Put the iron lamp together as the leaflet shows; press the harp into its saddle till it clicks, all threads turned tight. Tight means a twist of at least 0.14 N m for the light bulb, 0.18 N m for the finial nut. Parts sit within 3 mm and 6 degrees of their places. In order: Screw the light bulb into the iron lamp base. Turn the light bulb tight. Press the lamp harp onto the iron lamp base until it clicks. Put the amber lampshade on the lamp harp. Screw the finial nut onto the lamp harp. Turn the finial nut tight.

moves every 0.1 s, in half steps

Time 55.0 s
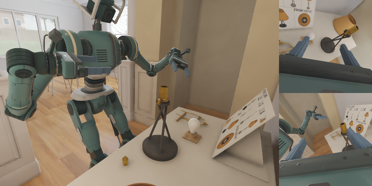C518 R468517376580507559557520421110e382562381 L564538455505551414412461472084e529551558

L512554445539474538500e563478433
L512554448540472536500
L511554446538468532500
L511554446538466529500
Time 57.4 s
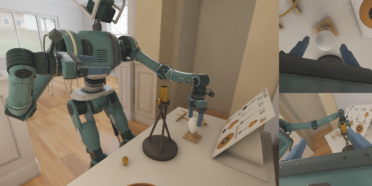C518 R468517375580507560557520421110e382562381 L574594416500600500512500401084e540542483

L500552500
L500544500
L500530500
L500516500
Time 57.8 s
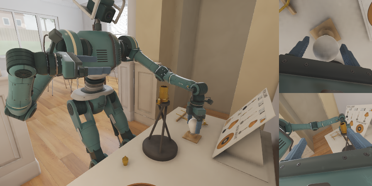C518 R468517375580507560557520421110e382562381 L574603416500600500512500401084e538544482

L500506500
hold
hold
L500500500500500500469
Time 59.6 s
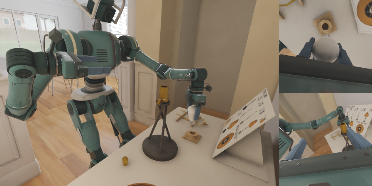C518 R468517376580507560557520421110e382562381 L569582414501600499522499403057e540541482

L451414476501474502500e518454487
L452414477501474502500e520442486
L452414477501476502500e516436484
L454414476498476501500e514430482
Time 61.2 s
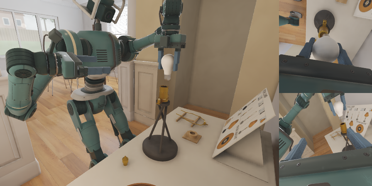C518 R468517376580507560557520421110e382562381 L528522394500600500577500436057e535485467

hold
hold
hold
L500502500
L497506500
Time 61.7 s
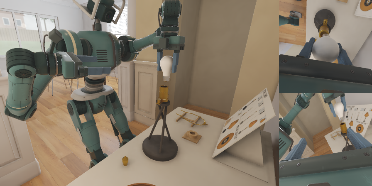C518 R468517375580507560557520421110e382562381 L528523393500600499577500436057e535485466

L496508501502500499500
L496508501
L496508501
L496510501
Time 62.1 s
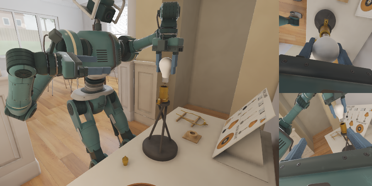C518 R468517375580507560557520421110e382562381 L527525393500600500577500436057e535486466

L497510500
L497510500
L497510500
L500510500
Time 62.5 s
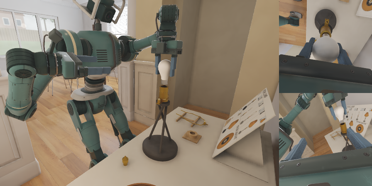C518 R468517375580507560557520421110e382562381 L526527393500600500577500436057e535487466

L500510500
L500510500
L500510500
L500510500
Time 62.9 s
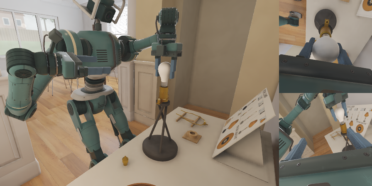C518 R468517375580507560557520421110e382562381 L526529393500600500577500436057e536488466

L500510500
L500508500
hold
L500504500
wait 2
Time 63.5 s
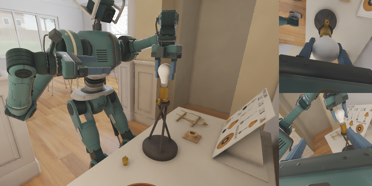C518 R468517376580507560557520421110e382562381 L526531393500600500577500436057e536489466

L500504500501546502500
L502504499501592502500
L502504499500610500500
L500504497501612502500
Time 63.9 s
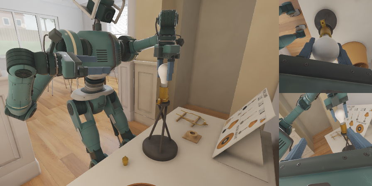C518 R468517376580507560557520421110e382562381 L526531394501600500534500406057e536490466

L502504496501614502500
L502504496501614502500
L502504496500612500500
L502504496500612500500
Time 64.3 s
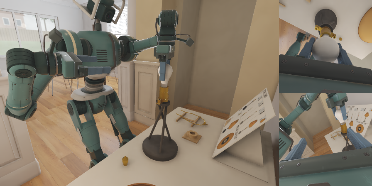C518 R468517376580507560557520421110e382562381 L526531394500600500462500407057e536491466

L501504494501612502500
L501504494501614502500
L499504496498612501500
L499504496498612501500
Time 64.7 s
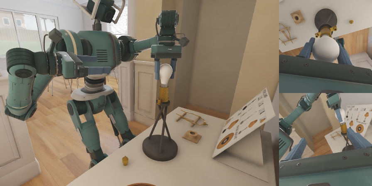C518 R468517376580507560557520421110e382562381 L527531394501600500403500474057e537492466

L498504494501614502500
L498504494501614502500
L498504494501614502500
L497504495500614503500
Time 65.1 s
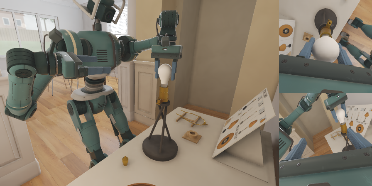C518 R468517376580507560557520421110e382562381 L527531394500600500416501554057e537492466

L497504495501614502500
L497504495501614502500
L494504495501614502500
L495504496501614502500
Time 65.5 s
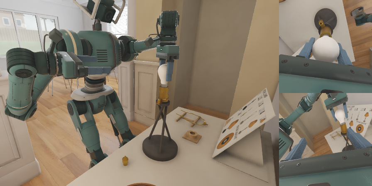C518 R468517376580507560557520421110e382562381 L527531394500600499484501599057e537493466

L495504496501614502500
L495504496501614502500
L493504497501612502500
L493504497503614500500
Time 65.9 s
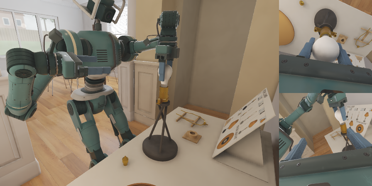C518 R468517376580507560557520421110e382562381 L527531393500600499553501585057e537494466

L494504499503614500500
L496504498500606500500
L496504498500566500500
L497504500500526500500
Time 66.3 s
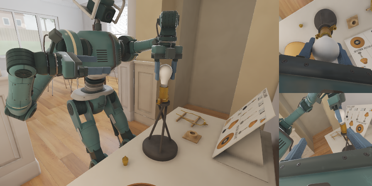C518 R468517376580507560557520421110e382562381 L527531393500600500598500521057e536494466

hold
hold
L500500500500500500500
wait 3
L497502500500458500512
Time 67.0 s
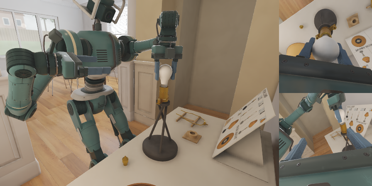C518 R468517375580507560557520421110e382562381 L527531393500600500598500519057e537494466

L497502500500412500500
L496504501500394500500
L497502500502394499500
L500500500500394500500
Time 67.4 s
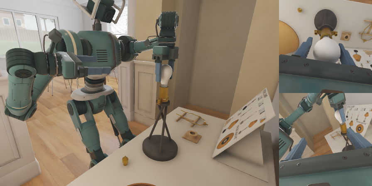C518 R468517376580507560557520421110e382562381 L526532393500600500562500578069e536494465

L500498500500392500500
L502500499500394500500
L500500500500394500500
L500500500499394498500
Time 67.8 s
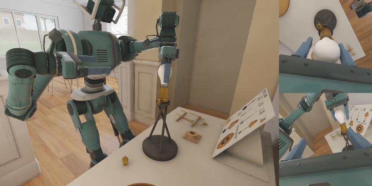C518 R468517375580507560557520421110e382562381 L526532393499600500487500599069e536493466

L500500500499394498500
L500500500500394500500
L500500500500394500500
L500500500500394500500
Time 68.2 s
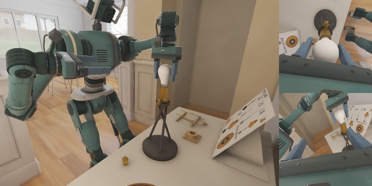C518 R468517375580507560557520421110e382562381 L526532393500600499420500560069e537492466

L500500500500392500500
L500500500500392500500
L500500500502392499500
L500500500502394499500
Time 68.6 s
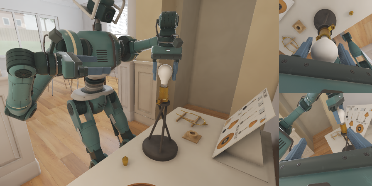C518 R468517376580507560557520421110e382562381 L526532393500600500401500485069e536492466

L500500500499394498500
L500500500499394498500
L500500500500394500500
L500500500500394500500
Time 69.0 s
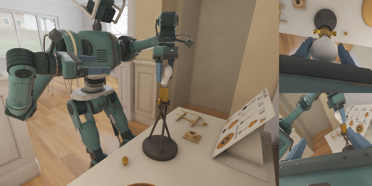C518 R468517376580507560557520421110e382562381 L526532393500600500442500419069e536491466

L500500500500394500500
L501500502502394499500
L500500500502392499500
L500500500500394500500
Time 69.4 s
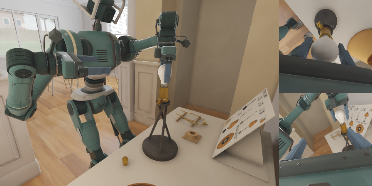C518 R468517376580507560557520421110e382562381 L526532393500600500507500400069e536489466

L500500500499402498500
L500500500499436498500
L500500500
hold
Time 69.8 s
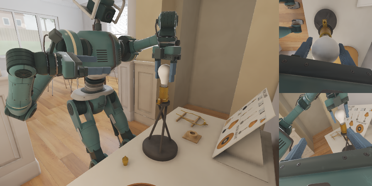C518 R468517375580507560557520421110e382562381 L526532393501600500560499420069e536489467

hold
L500500500501544502485
L500500500501588502500
L499502498500604500500
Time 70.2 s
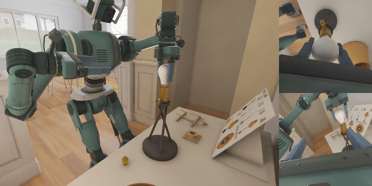C518 R468517376580507560557520421110e382562381 L526532393500600500541500409060e536489466

L500502497500606500500
L502502496498606501500
L502502496498606501500
L501502494498606501500
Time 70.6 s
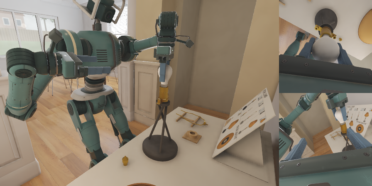C518 R468517376580507560557520421110e382562381 L526532394500600500456500410057e536490467

L501502494498608501500
L501502494498608501500
L501502494498608501500
L498502494500608503500
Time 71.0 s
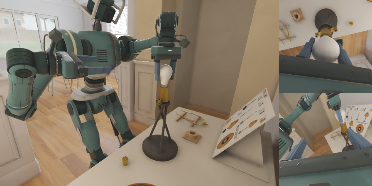C518 R468517376580507560557520421110e382562381 L527532394501600500405501469057e537491467

L498502494500608503500
L498502494500608503500
L497502495500606503500
L497502495500608503500
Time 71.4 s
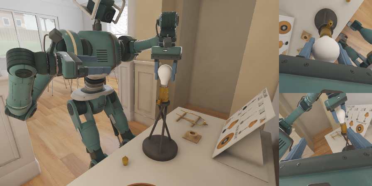C518 R468517376580507560557520421110e382562381 L527532394501600500411501546057e537492466

L495502496501608502500
L495502496501608502500
L494502495501608502500
L495502496501608502500
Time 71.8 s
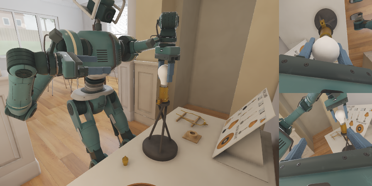C518 R468517376580507560557520421110e382562381 L527532394500600499470501596057e537493466

L493502497501608502500
L493502497503608500500
L493502497503608500500
L493500497503608500500
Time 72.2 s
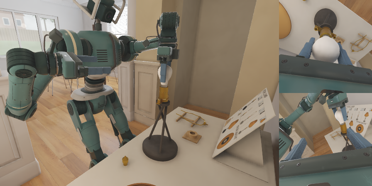C518 R468517376580507560557520421110e382562381 L527532393500600500548500588057e537494466

L493500497501608502500
L494500499500608500500
L494500499500602500500
L494500499500564500500
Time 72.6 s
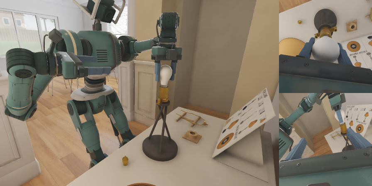C518 R468517375580507560557520421110e382562381 L527533393500600500596500529057e537494466

hold
hold
hold
L497500500500456500512
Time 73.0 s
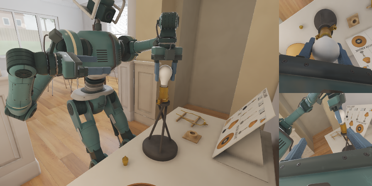C518 R468517375580507560557520421110e382562381 L527533393500600500598500519057e537494466

L497500500500412500500
L497500500500392500500
L497500500500392500500
L500500500500394500500
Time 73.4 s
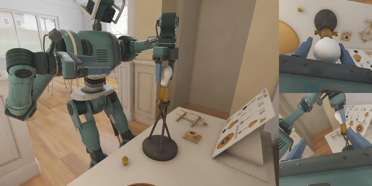C518 R468517375580507560557520421110e382562381 L526533393500600500569500572069e536494466

L500500500500394500500
L500500500502394499500
L500500500502394499500
L500500500499392498500
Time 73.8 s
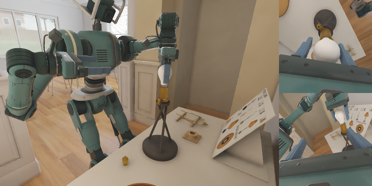C518 R468517375580507560557520421110e382562381 L526533393499600500488499599069e536493466

L500500500499392498500
L501500502500392500500
L500500500500394500500
L500500500500394500500
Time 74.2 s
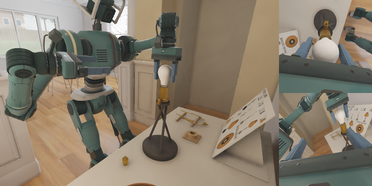C518 R468517375580507560557520421110e382562381 L526533393500600500420500560069e537493466

L500500500499394498500
L502500499499394498500
L500500500500394500500
L500500500500392500500
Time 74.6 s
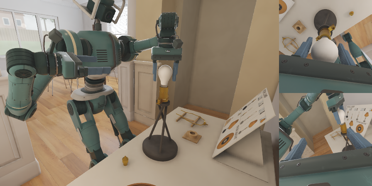C518 R468517375580507560557520421110e382562381 L526533393500600499401500486069e537492466

L500500500502392499500
L500500500502394499500
L500500500500394500500
L500500500499394498500
